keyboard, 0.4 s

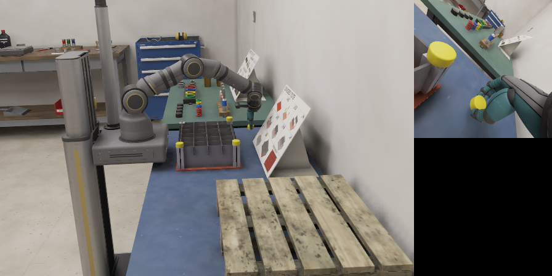R 185 602 1935, 0 100 0, 5 0 100, 23, tips 13 21 104, 20 57 105, 5 57 105. Base. Camera 1444, -1 32 95, 100 3 0

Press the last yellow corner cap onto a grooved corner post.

> a69 r63 s6 q13 x15
